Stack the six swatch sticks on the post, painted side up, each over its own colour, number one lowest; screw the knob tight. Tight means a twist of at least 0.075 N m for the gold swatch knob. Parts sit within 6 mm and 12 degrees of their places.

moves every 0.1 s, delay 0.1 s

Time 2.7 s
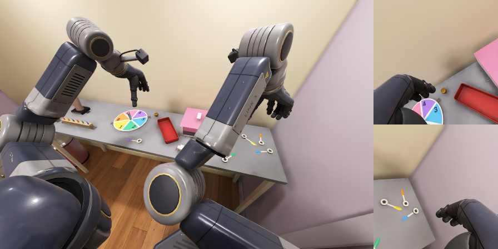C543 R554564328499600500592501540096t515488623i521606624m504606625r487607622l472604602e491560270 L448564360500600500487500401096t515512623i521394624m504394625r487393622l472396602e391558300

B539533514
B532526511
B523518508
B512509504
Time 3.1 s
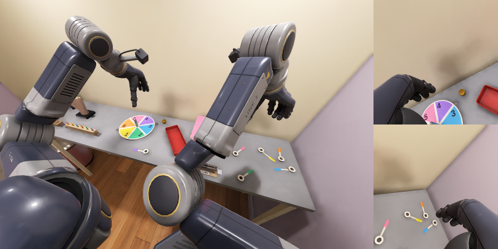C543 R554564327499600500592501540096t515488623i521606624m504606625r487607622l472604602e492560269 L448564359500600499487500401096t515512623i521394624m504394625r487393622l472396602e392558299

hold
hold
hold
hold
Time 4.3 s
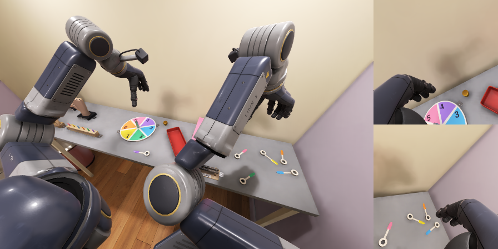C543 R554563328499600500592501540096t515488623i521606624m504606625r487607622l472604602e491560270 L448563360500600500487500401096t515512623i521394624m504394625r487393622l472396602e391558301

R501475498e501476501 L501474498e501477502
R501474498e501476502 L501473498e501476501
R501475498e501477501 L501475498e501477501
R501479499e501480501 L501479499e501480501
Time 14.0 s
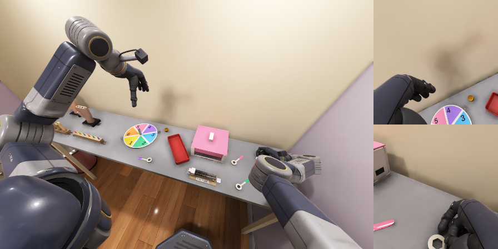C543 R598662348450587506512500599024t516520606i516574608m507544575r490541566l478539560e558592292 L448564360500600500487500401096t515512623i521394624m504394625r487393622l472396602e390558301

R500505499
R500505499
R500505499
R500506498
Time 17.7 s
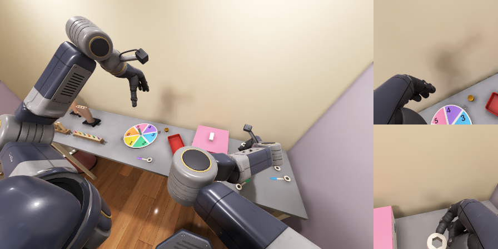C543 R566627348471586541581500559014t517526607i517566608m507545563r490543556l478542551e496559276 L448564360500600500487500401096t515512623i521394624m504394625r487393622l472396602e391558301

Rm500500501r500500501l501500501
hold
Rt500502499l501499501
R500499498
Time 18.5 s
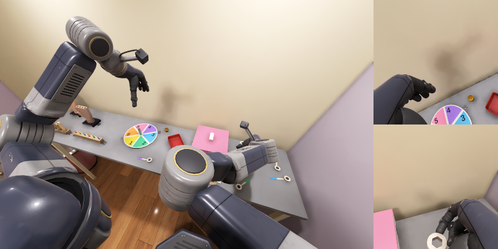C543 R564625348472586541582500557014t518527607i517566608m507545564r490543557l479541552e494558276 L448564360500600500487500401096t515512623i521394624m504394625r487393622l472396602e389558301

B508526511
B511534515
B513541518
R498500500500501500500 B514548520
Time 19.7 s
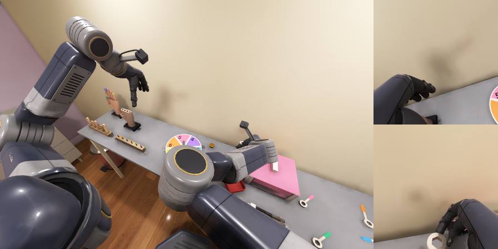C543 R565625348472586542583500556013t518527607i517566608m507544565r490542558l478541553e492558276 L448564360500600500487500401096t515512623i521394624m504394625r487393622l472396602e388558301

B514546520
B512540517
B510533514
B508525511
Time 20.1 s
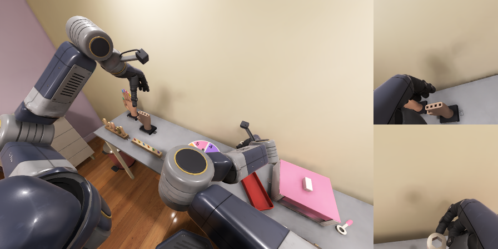C543 R565625348472587542583500556013t518527607i517566608m507544565r490542558l478541553e494558275 L449564360500600500487500401096t515512623i521394624m504394625r487393622l472396602e390558301

B505516507
B502507503
hold
hold
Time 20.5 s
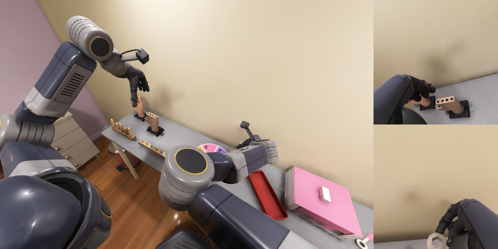C543 R565625348472587542583500556013t518527607i517566608m507544565r490542558l478541553e496558274 L449564360500600500487500401096t515512623i521394624m504394625r487393622l472396602e392558300

hold
hold
hold
hold
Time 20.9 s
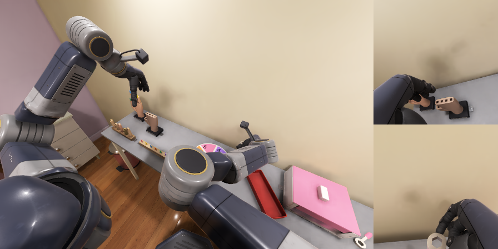C543 R565625348472586542583500556013t518527607i517566608m507544565r490542558l478541553e495558275 L448564360500600500487500401096t515512623i521394624m504394625r487393622l472396602e390558301

hold
hold
hold
hold
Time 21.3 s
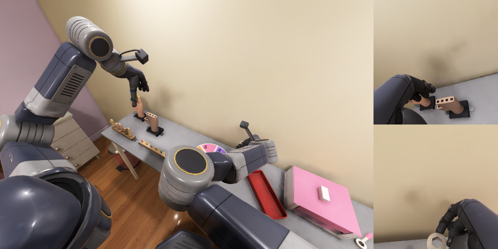C543 R565625348472586542583500556013t518527607i517566608m507544565r490542558l478541553e495558275 L448564360500600500487500401096t515512623i521394624m504394625r487393622l472396602e391558301

Re497512498
Re494530493
Re494541490
Re498543490
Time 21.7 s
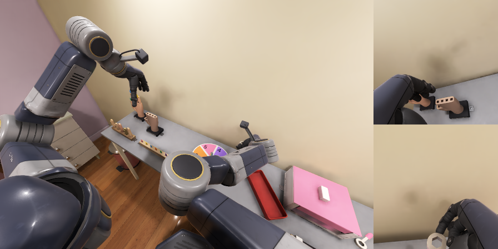C543 R565625348472587541583500556013t518527607i517566608m507544565r490542558l478541553e493568272 L448564360500600500487500401096t515512623i521394624m504394625r487393622l472396602e391558301

Re501543489
Re504542489
Re508542489
Re512542489
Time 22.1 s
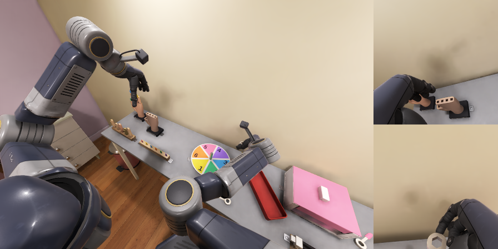C543 R565626348472587541583500556013t518527607i517566608m507544565r490542558l478541553e494587267 L448564360500600500487500401096t515512623i521394624m504394625r487393622l472396602e391558301

Re515540489
R501499499e518539489
Re521537489
Re523534489
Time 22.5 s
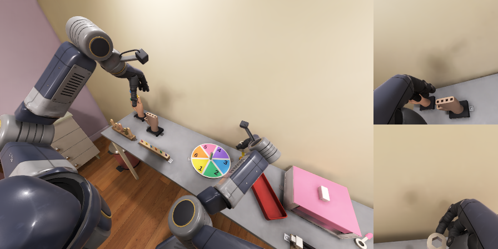C543 R565625348472587541583500556013t518527607i517566608m507544565r490542558l478541553e502604262 L448564360500600500487500401096t515512623i521394624m504394625r487393622l472396602e391558301

Re525532490
R499500499501501501500e522526490
R495502499501503501500e511516489
R489503498500507500500e499507488
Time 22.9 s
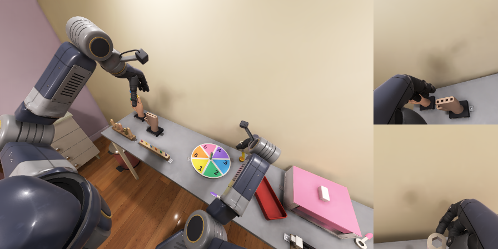C543 R564626348472586542584500555013t518527607i517566608m507544565r490542558l478541553e510615257 L448564360500600500487500401096t515512623i521394624m504394625r487393622l472396602e391558301

R483505498500512500500e490501485
R478506499500515500500
R476507499500517500500
R476507499500518500500
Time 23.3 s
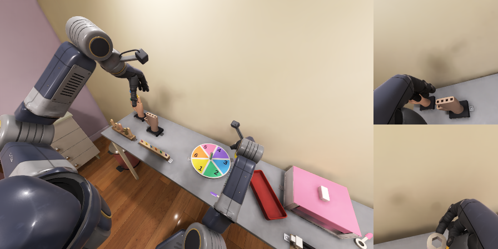C543 R556628348480586546592500539013t518527607i517566608m507544565r490542558l478541553e505614250 L448564360500600500487500401096t515512623i521394624m504394625r487393622l472396602e391558301

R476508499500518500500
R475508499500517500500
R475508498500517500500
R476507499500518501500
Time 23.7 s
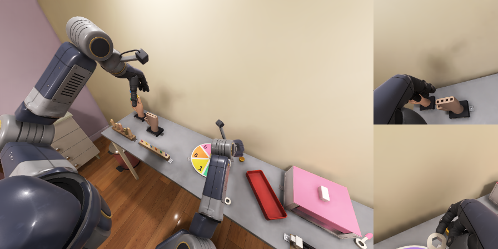C543 R546632348493586550599500513013t518527607i517566608m507544565r490542558l478541553e500612246 L448564360500600500487500401096t515512623i521394624m504394625r487393622l472396602e391558301

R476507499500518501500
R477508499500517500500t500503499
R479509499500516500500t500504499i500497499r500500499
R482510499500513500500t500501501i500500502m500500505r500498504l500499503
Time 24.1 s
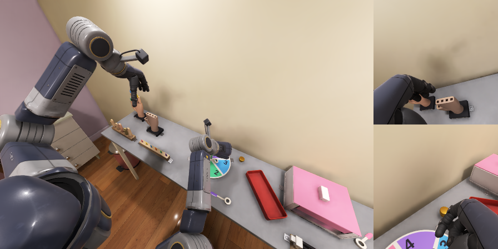C543 R536636348507586550599500487008t518529606i518561606m507544565r490542558l478541553e498608249 L448564360500600500487500401096t515512623i521394624m504394625r487393622l472396602e391558301

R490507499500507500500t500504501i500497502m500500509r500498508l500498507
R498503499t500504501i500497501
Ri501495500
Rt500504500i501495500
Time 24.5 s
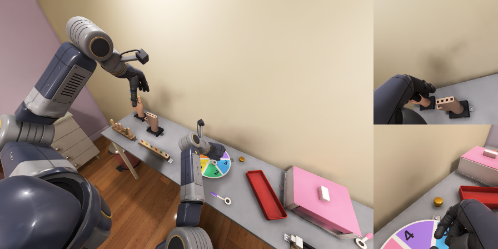C543 R532638348511586549598500478002t518534607i518558608m507544573r490540566l478539559e497607251 L448564360500600500487500401096t515512623i521394624m504394625r487393622l472396602e391558301

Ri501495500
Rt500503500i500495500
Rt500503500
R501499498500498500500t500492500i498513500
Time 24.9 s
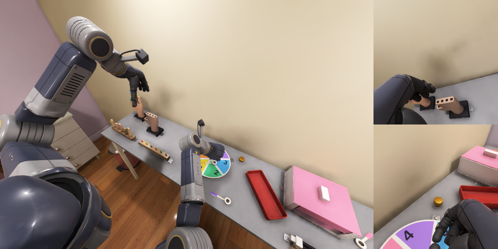C543 R532638348511587549598500478000t518537607i519552608m507544574r490540566l478539560e497607251 L448564360500600500487500401096t515512623i521394624m504394625r487393622l472396602e391558301

R501500497500495500500t499484500i498521499
R501501496500491500500t499485500i498520499
R501501495500487500500t499490501
R501501494500484500500t499496499
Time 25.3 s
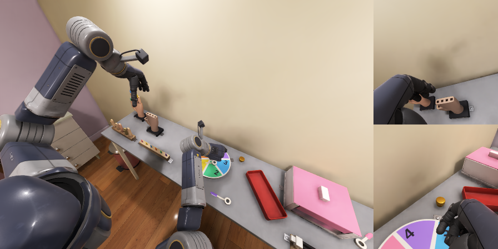C543 R532639347506587549599500488020t517523607i517572607m507544574r490540566l478539560e498610246 L448564360500600500487500401096t515512623i521394624m504394625r487393622l472396602e391558301

R502501494500482500500t500498499
R502501494500482500500
R501501495501482500500e506511484
R501501495501482501500
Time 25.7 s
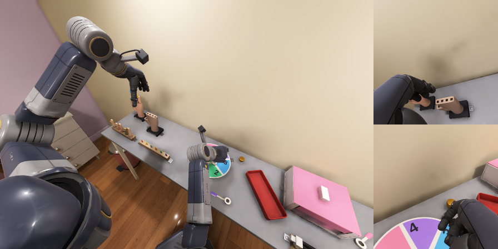C543 R532639345493587549599500515024t517520606i517574607m507544574r490540566l478539560e501616238 L448564360500600500487500401096t515512623i521394624m504394625r487393622l472396602e391558301

R501501494500481501500
R502501494500481500500
R502502494500482500500
R502502495500482500500
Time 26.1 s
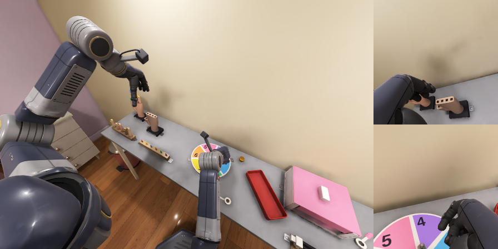C543 R532640343479586546591500542024t517520606i517574607m507544574r490540566l478539560e507621233 L448564360500600500487500401096t515512623i521394624m504394625r487393622l472396602e391558301

R502502495500482500500
R501504495500483500500
R501507495500484500500
R501514496500486500500
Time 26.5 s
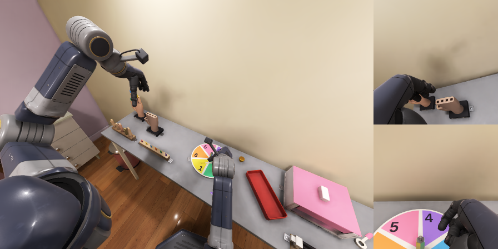C543 R532642341468587538577500564024t517520606i517574607m507544574r490540566l478539560e514626231 L448564360500600500487500401096t515512623i521394624m504394625r487393622l472396602e391558301

R501521497500489500500
R501524497500493500500e516507492
R500522498e511504492
R500515498e506503495
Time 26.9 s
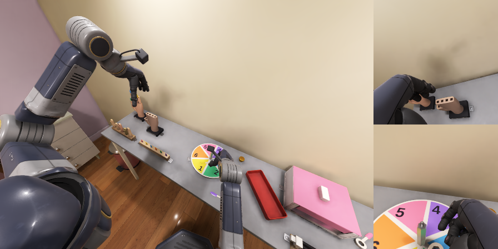C543 R532651340463587533567500574024t517520606i517574607m507544574r490540566l478539560e522630228 L448564360500600500487500401096t515512623i521394624m504394625r487393622l472396602e391558301

R501507498e502502498
R500501499e499500500
Re499499501
hold
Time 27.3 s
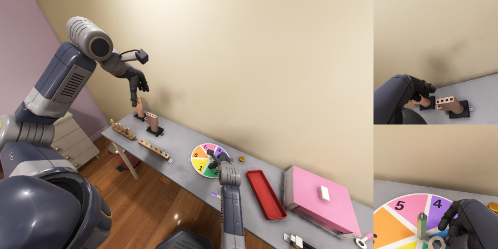C543 R532654340463587533567500574024t517520606i517574607m507544574r490540566l478539560e522630227 L448564360500600500487500401096t515512623i521394624m504394625r487393622l472396602e391558301

R502504500500499500500
R504511503
R505514504
R503513502501500501500
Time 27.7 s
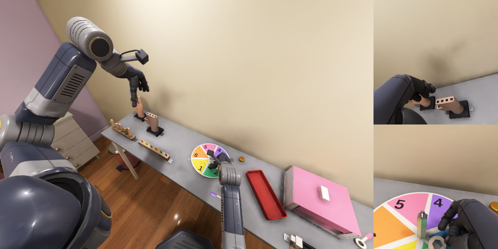C543 R532657341463587533567500575024t517520606i517574607m507544574r490540566l478539560e523631228 L448564360500600500487500401096t515512623i521394624m504394625r487393622l472396602e391558301

R501509500
hold
R500500498
hold
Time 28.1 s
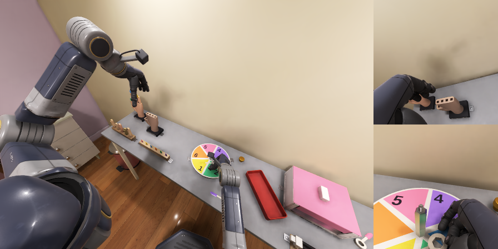C543 R533661342462586534567500575024t517520606i517574607m507544574r490540566l478539560e525631227 L448564360500600500487500401096t515512623i521394624m504394625r487393622l472396602e391558301

hold
Rt500504500i500495500
hold
Ri500495500
